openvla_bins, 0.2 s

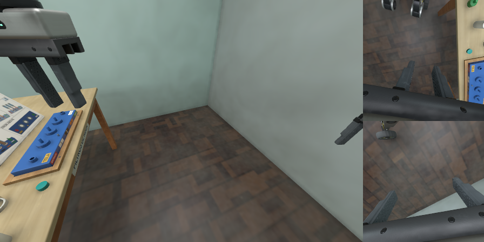R 442 90 297, 0 80 60, -4 -60 80, 110. L -207 -38 226, 0 80 60, -100 -3 4, 35. Base. Head 3 37. Camera 478, 0 -80 -60

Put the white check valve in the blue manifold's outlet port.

128 128 128 128 128 128 255 128 128 128 128 128 128 81 162 130 150 128 128
